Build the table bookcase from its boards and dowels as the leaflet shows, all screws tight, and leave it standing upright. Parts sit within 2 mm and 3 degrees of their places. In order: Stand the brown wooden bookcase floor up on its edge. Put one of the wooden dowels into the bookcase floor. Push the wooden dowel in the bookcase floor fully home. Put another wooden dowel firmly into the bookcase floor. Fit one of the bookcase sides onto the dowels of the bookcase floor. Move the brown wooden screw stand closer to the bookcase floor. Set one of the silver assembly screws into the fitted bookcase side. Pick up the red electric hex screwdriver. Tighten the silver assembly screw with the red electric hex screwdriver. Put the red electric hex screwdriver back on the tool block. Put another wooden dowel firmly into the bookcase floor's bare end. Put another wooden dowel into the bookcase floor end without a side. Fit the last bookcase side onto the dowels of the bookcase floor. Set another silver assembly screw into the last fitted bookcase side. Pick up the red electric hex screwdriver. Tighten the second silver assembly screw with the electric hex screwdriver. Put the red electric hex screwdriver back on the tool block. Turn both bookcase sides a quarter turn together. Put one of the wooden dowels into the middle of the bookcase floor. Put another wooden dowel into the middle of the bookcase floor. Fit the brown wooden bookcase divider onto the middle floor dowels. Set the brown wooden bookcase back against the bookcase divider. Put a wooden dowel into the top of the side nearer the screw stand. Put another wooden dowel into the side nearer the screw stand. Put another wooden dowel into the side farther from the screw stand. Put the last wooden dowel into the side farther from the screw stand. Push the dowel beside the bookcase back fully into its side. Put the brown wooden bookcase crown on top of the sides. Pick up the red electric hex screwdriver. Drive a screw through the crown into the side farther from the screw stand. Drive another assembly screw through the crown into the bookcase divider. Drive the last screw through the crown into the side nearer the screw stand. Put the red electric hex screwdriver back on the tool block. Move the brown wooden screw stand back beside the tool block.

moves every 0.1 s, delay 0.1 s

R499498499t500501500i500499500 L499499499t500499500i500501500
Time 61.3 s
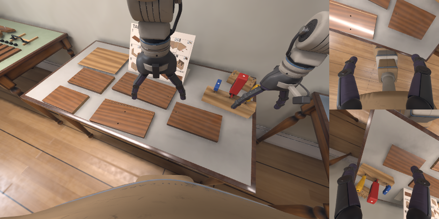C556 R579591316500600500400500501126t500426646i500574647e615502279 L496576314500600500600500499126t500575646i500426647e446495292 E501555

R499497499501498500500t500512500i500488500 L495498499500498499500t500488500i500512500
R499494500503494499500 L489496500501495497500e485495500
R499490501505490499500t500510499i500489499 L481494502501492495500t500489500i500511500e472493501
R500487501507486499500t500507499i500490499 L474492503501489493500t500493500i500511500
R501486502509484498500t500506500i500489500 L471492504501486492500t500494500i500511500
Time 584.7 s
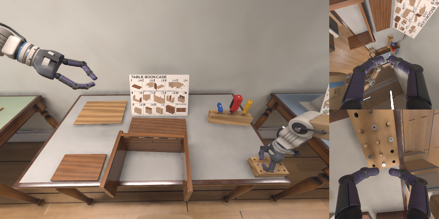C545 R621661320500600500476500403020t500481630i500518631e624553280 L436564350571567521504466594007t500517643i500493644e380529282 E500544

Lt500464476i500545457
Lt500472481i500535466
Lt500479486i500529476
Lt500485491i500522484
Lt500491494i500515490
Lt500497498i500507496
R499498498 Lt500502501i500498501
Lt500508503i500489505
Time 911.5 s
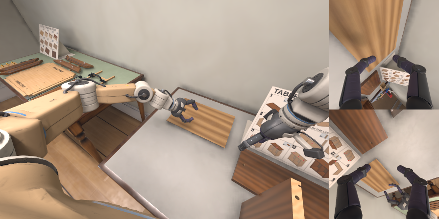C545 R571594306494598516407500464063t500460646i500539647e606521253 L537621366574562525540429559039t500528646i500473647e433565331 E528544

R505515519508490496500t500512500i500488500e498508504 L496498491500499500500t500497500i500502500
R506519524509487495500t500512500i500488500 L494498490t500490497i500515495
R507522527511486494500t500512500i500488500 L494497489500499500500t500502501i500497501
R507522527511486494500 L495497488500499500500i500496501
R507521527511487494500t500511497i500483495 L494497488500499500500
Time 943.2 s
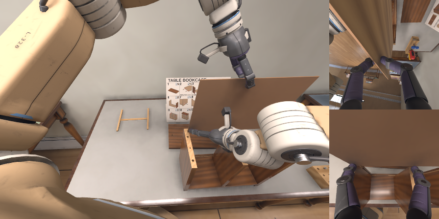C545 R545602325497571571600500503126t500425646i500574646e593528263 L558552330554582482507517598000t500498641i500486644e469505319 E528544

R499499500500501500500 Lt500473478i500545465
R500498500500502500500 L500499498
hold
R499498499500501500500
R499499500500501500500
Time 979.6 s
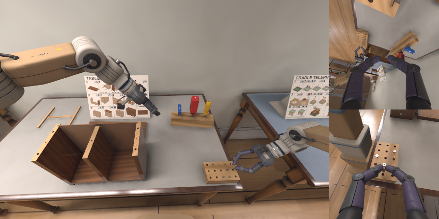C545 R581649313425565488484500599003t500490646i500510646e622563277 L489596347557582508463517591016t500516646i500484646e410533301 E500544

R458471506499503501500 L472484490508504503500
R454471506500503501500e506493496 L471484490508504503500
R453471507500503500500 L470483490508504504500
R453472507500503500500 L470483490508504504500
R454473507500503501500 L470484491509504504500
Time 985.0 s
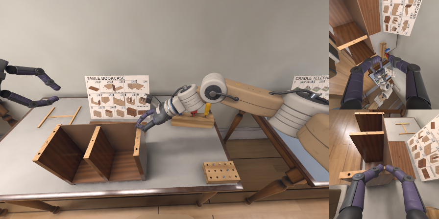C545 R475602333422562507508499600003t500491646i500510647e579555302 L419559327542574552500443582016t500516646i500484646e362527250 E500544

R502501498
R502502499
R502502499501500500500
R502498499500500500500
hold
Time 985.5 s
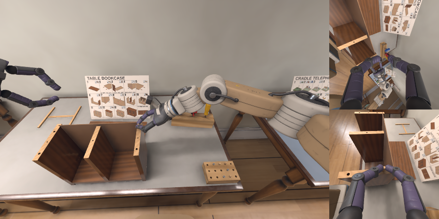C545 R475602333422562507508499600003t500491646i500510647e580556302 L419559327542574552500443582016t500516646i500484646e362527250 E500544

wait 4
Rt500507497i500490496
Rt500502499i500497499
Rt500499500i500501500
Rt500497500i500503500
Rt500495500i500506500
Rt500494500i500507500
Rt500496500i500504500
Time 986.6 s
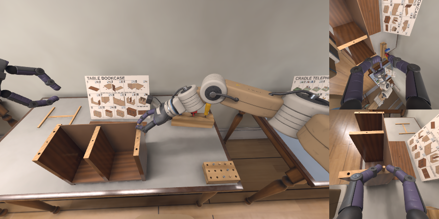C545 R475602333422562507508499600014t500485646i500515647e580556302 L419559327542574552500443582016t500516646i500484646e362527250 E500544

hold
R501497498i500500499
R501494498
R501491499501500501500
R502491500501500503500
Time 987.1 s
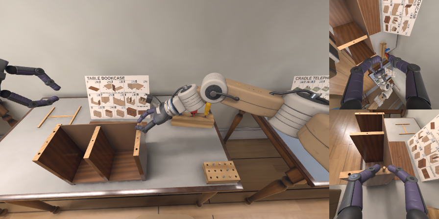C545 R475600333422562507508499600017t500483646i500516646e580555302 L419559327542574552500443582016t500516646i500484646e362527250 E500544

R502492500501500505500
R502495501500500508500
R502498502500500511500
R502499502501500513500
R502499503502500514500
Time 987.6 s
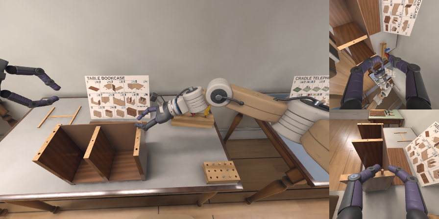C545 R475598334413549508509499600017t500483646i500516646e585562300 L419559327542574552500443582016t500516646i500484646e362527250 E500544

R502498503501500515500
R503499503501500515500
R503499503501500515500
R502499502501500513500
R502499502501501511500
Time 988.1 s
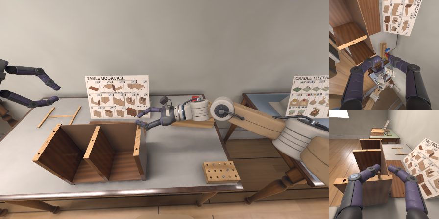C545 R476597337403525508508500600017t500483646i500516646e588573295 L419559327542574552500443582016t500516646i500484646e362527250 E500544

R501498501501501510500
R501500501501500508500
R501502500501500506500
R501503499
R501505498
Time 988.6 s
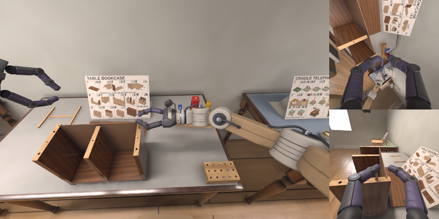C545 R476598338401512509509500600017t500483646i500516646e587578292 L419559327542574552500443582016t500516646i500484646e362527250 E500544

hold
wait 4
R501499499
R501501499
R501503499
R501504499
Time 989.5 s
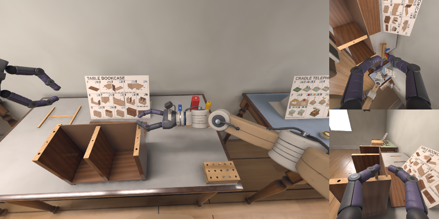C545 R476600338401512509509500600017t500483646i500516646e586579292 L419559327542574552500443582016t500516646i500484646e362527250 E500544

R501505498
R501506498
R501507499
R502508499
R502510499
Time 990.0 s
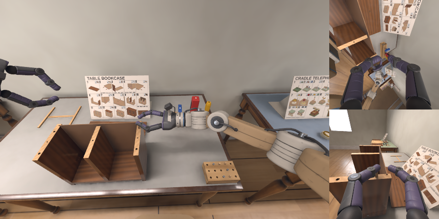C545 R475601338401511509509500600017t500483646i500516646e585580292 L419559327542574552500443582016t500516646i500484646e362527250 E500544

R501511499
R501512499500500499500
R501513498
R502514498t500499501
R501515497
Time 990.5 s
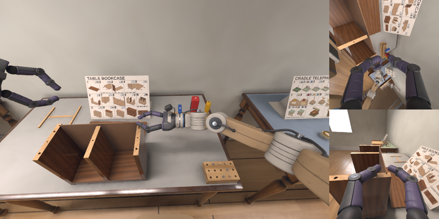C544 R475603339401510509509500600015t500485645i500516646e584581292 L419559328542574552500443582016t500516646i500484646e361527251 E500544

R501517497t500497502
R501517497t500496502
R501518498
R501517498500500497500t500495502
hold
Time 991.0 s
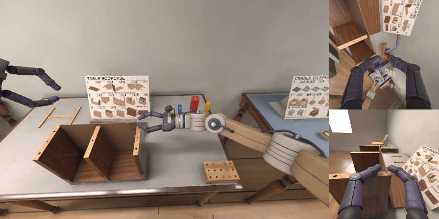C544 R475604339401509508508500600015t500485646i500516646e582581292 L419559328542574552500443582016t500516646i500484646e361527251 E500544

hold
R500516497500500497500t500495501
R500517496
R500518496
R501519496t500495502
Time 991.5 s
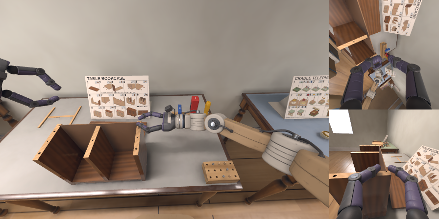C544 R475604339401509508508501600016t500484645i500516646e582581292 L419559328542574552500443582016t500516646i500484646e361527251 E500544

R501519496t500494502
R501520496
R501520496
R501521496t500494502
Rt500494503
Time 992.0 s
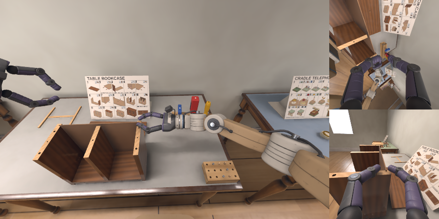C544 R475605340401508508508501600016t500484645i500516646e582581292 L419559328542574552500443582016t500516646i500484646e361527251 E500544

R501521496
hold
hold
R500499499500500500500
hold
hold
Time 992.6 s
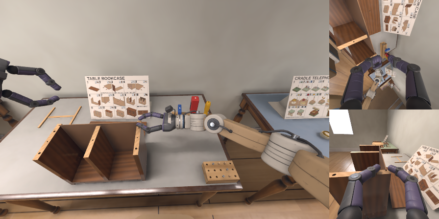C544 R476605340401508508508503600019t500481647i500516646e582581291 L419559328542574552500443582016t500516646i500484646e362527251 E500544

hold
R501500496t500498500
Rt500499499
R501497498
R503491498t500499499
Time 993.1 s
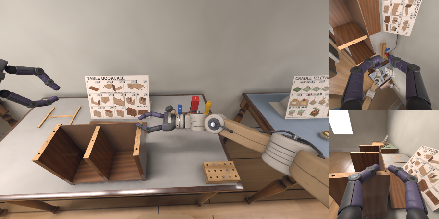C545 R475605339401508508508501600019t500481647i500516646e582581291 L419558327542574552500443582016t500516646i500484646e362527250 E500544

R508486497501500499500t500499500
R515485496501499498500t500502500
R525494494500498496500t500503500
R534507493500497495500
R541518491500497493500
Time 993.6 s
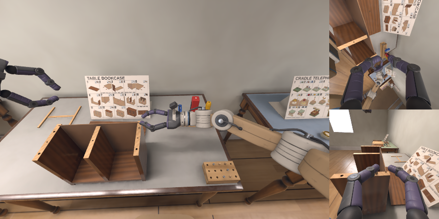C545 R483601337401513507507500600018t500482646i500516646e593579290 L419558327542574552500443582016t500516646i500484646e362527250 E500544

R545523489501496492500
R546524489501496491500e526488495
R547524490501496491500e524486495
R547524489500496491500e522487494
R547524489500496492500
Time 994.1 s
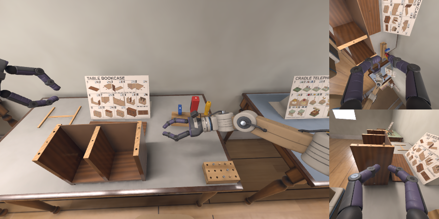C545 R507614333404528501501498600017t500483646i500516646e607573286 L419559327542574552500443582016t500516646i500484646e361527250 E500544

R548525489501496491500
R547524490501496491500
R547524489500496491500
R546524489500496491500
R547525489501496490500
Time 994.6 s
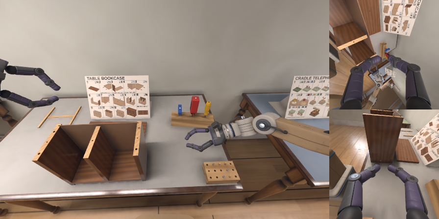C545 R532628327410542495494498600017t500483646i500516646e616568282 L419559327542574552500443582016t500516646i500484646e361527250 E500544

R547525489501496491500
R545524490500496491500
R545524490500496491500
R544523490500496491500
R540520490501497491500
